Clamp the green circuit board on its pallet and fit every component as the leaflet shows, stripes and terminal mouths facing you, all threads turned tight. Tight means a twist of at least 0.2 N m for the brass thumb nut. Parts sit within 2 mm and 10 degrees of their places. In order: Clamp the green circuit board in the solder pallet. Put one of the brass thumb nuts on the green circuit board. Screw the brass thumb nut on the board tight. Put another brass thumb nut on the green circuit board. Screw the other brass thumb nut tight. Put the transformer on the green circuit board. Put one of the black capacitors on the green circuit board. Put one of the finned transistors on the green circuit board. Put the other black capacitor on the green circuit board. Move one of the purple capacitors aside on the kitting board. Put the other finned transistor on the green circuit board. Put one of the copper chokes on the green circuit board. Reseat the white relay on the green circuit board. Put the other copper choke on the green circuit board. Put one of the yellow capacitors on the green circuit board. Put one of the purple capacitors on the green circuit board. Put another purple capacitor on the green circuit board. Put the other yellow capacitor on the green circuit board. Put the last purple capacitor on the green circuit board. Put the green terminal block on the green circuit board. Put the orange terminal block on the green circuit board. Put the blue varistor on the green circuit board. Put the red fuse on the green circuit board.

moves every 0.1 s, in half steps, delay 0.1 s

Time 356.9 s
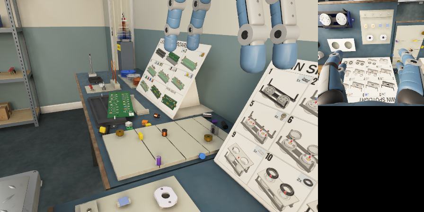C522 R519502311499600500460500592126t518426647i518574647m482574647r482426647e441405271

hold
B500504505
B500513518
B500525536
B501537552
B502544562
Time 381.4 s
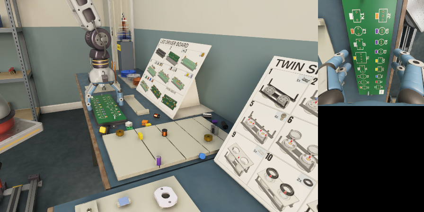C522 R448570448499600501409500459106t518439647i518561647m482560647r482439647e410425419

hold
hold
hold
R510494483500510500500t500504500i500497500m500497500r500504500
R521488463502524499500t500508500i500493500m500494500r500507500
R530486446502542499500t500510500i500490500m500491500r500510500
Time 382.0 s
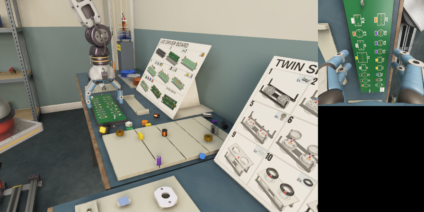C522 R450568444500600501406500467099t518443647i518558647m482558647r482443647e410424416

R535490440500556500500t500509499i500489500m500489500r500511500
R538494437498566501500t500506499i500489500m500489500r500511500
R540498437498572501500t500505500i500489500m500488500r500511500
R540500437499574502500t500505500i500488500m500488500r500511500
R538500437499572502500t500507500i500488500m500488500r500512500
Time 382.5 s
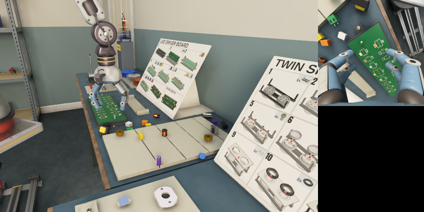C522 R459567430500600501402500519074t518453647i518543647m482543647r482457647e412424409

R536500438498572501500t500508500i500488500m500489500r500512500
R536500436498572501500t500508500i500489500m500489500r500511500
R535500434498572501500t500509500i500495500m500495500r500505500
R533500432498572501500t500510500i500496500m500496500r500504500
R531500435498566499500t500503500r500501500
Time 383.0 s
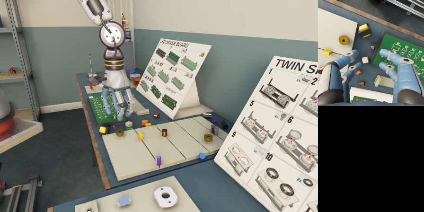C522 R469567413499600501435499576047t518466647i518528647m482529647r482471647e418425401

R528500438499558498500t500503499i500492498m500491498r500508498
R523500443499550498500t500501500i500499500m500499500r500501500
R521500450500542500500t500505500
R517500458498532501500t500500501i500502501m500502501r500499501
R513500467498522499500t500503500i500495499m500495499r500505499
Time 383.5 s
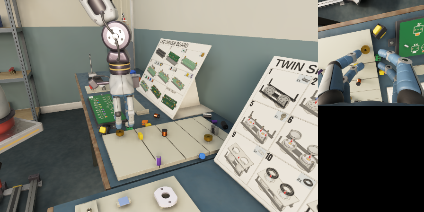C522 R476567397499600500480499598038t518472647i518525647m482526647r482474646e422427393

R509500481499512498500i500501500m500501500r500499500
hold
hold
hold
hold
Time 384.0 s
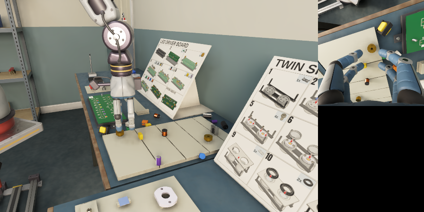C522 R477567394500600500485500599036t518474646i518526646m482526647r482474646e422427392

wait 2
R499510502
R497520503
R499526502
R500524500
R500520500
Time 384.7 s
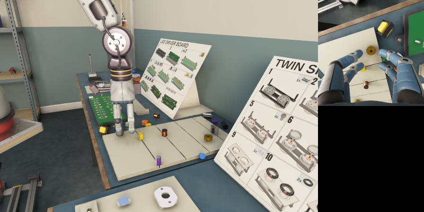C522 R477571395500600500485500599036t518474646i518526646m482526647r482474646e426429392

R500514500
R500510500
hold
R500502500
hold
hold
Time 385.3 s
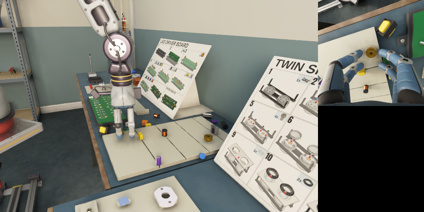C522 R477574395500600500485500599036t518474646i518526646m482526647r482474646e428430392

hold
Rt500503500i500497500m500496500r500503500
Rt500507500i500493500m500493500r500507500
Rt500509500i500490500m500490500r500510500
Rt500505500i500495500m500495500r500505500
Rt500505500i500495500m500495500r500505500
Rt500503499i500495499m500496499r500504499
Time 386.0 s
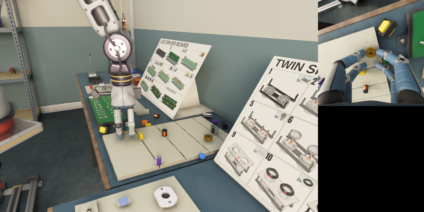C522 R477574395500600500485500599022t518481647i518520647m482518647r482482646e428430392

Rt500509497i500487495m500488496r500511496
Rt500514494i500479491m500482492r500517492
R499488502t500515493i500478490m500483492r500516492
R497468505500498500500t500516494i500477491m500489495r500512496
R494456516499482498500
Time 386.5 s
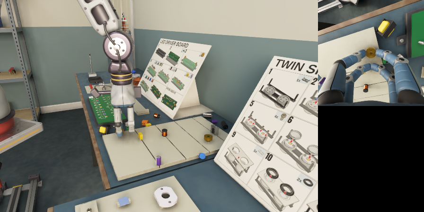C522 R477572395500600500485500599019t518483646i518518646m482505642r482494642e427430392

R489462534499458496500
R485476548499440496500
R481488551499432498500
R481496551500428500500t500515494i500478491m500491496r500508496
R481500549500426500500
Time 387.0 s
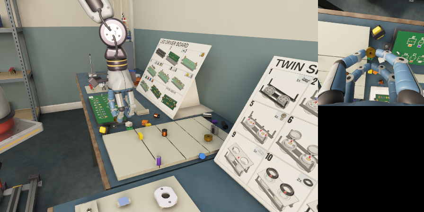C522 R473565406502600501437501578019t518483647i518518646m482506643r482495643e417425397

R480502547500426500500t500514494i500480492m500492496r500507496
R478500546498428501500
R480500545498432501500t500514495r500506497
R480502541500436500500t500515494i500479491m500491496r500507496
R481504537501444502500
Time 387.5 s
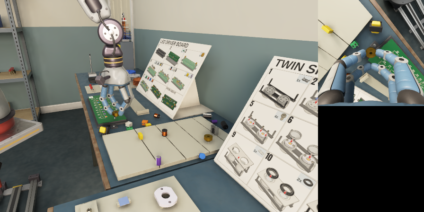C522 R467565418502600501403502524019t518482647i518518646m482506643r482494643e415424403

R483506534499454502500
R485508529499466502500
R489510526501478502500
R493510519501488502500
R496506509
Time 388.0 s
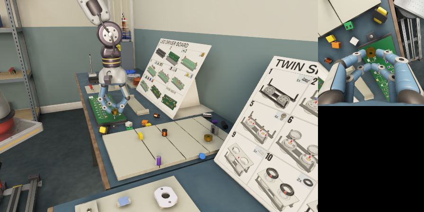C522 R464567426500600501400500496019t518482647i518518646m482506643r482494642e416425407

hold
hold
Ri500478491m500491496r500509496
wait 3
R500502500
R498506501
R496508501499500498500
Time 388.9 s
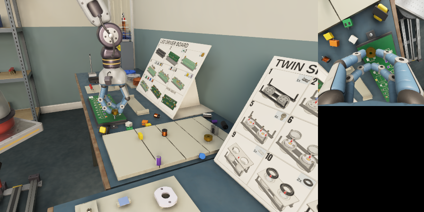C522 R463568426500600501400500496019t518482647i518518646m482506643r482494642e416425407

R498508501
R500506500
R500506500
R500506500
R501508502
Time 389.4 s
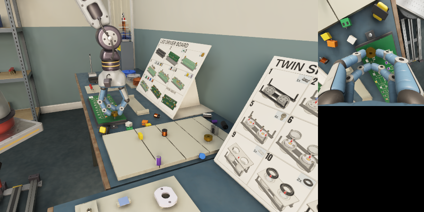C522 R463570426500600501400500496019t518482647i518518646m482506643r482494642e417426408

R500508500
R500506500
R502504499
Ri500479492m500492496r500508497
R500500500
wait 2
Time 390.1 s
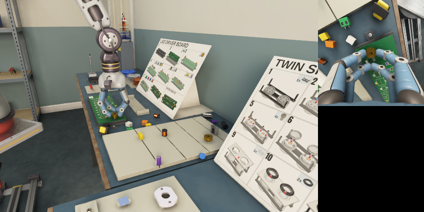C522 R463571426500600501400500496019t518483646i518518647m482506643r482494643e418426408

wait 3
R502500499500508500500
R508500498500548500500
R513500496500592500500
R515500494502616499500
R514500490502620499500
R513500486500620500500
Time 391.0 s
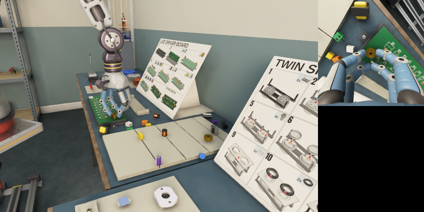C522 R466571425501600500419501559019t518483646i518518647m482506643r482494643e420427408

R510502483500620500500
R505500482500620500500
R501500481502620499500
R497502482502620499500
R493500483500622500500
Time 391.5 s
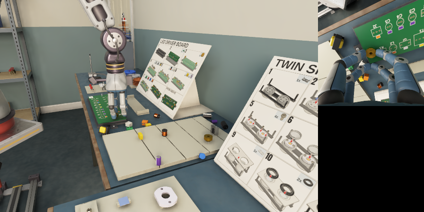C522 R467571421501600500515500599019t518483646i518518647m482506643r482494643e420427406

R489500484500620500500t500514495i500480492m500493497r500507497
R486502487500620500500
R483502490500620500500
R482500495500620500500
R481500499502620499500t501512495i500481493m500494497r500506497
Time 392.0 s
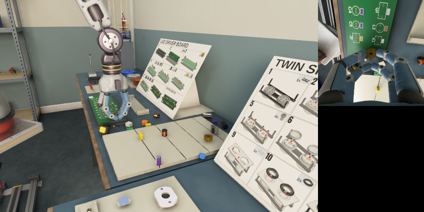C522 R464571417500600498595501532019t518483647i518518647m482506643r482494643e419426404

R482502501502620499500i499482493m500495497r500505497
R483502505500620500500t501511496m500495498r500504498
R484500511500620500500i499482493
R487500514500620500500t500513495i499480492m500493497r500506497
R490502515500622500500
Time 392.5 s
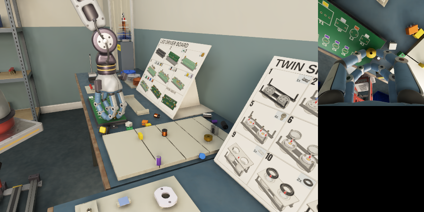C522 R460571418499600499571500430020t519483647i518518647m482506643r482494643e417425405

R495502518500622500500
R497500520502620499500t500512495i499481493m500494497
R501502518502620499500
R505502517500620500500
R509500516500620500500
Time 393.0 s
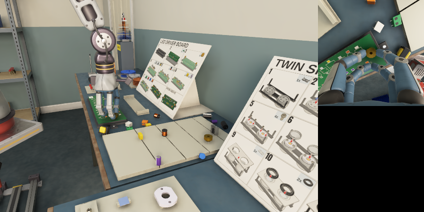C522 R458571422499600500480500402019t518483647i518518647m482506643r482494643e417425407

R510500514502612499500t500513495i499480492m500493497
R509502508502572499500
R503502503500528500500t500514495i499479492r500507497
Ri499480492
Ri499480492
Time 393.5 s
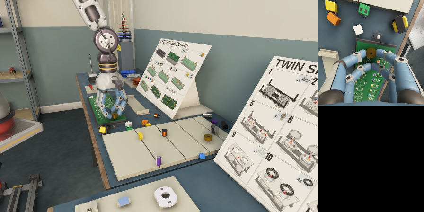C522 R460571425500600501418500442019t518483647i518518647m482506643r482494643e417426408

Rt500510496i499485494m500494497r500505497
Rt500503498i500495498m500498499r500502499
Rt500499500i500500501m500501500r500499500
Ri500501500
Rm500501500r500499500
Rt500499500i500501500m500501500r500499500
Rt500497500i500503500m500503500r500497500
Rt500496500i500504500m500503500r500497500
Ri500502500m500505501r500495501
Rt500500499i500500499m500509502r500492502
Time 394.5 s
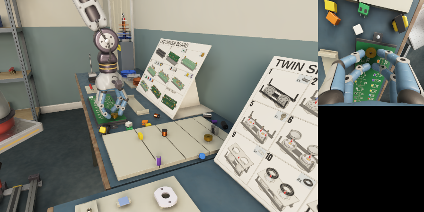C522 R460571425500600501418500442028t518478647i518522647m482509643r482490643e417426408

R499500498500492500500t500501500i500499500m500509503r500491503
R496500495500454500500i500499500m500508502r500493503
R491500490498414501500r500495502
R490500486498392501500m500503501
R493500483500388500500
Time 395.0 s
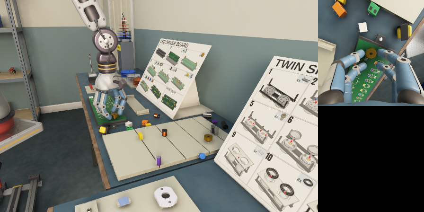C522 R459571424499600500449500414028t518478647i518522647m482520646r482480646e417426407

R497500482500388500500
R499500484500388500500
R504500484498388501500
R508498485498388501500
R511500487500386500500
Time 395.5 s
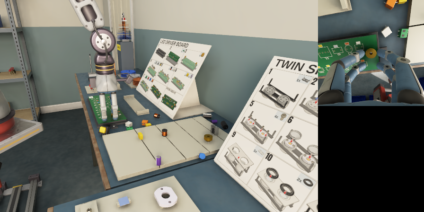C522 R459571419499600499547500412028t518478647i518522647m482522647r482479647e417425405

R513500486500386500500
R514500490500388500500
R515500496500388500500
R516500499498388501500
R517500501498388501500
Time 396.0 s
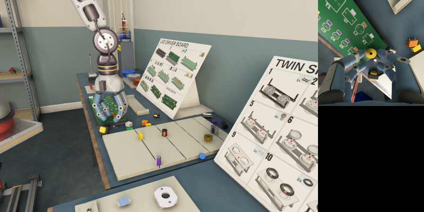C522 R463571417500600499600500495028t518478647i518522647m482522647r482479647e419426404

R516500504500388500500
R514500506500388500500
R513500511500386500500
R512500513500386500500
R509500516498388501500
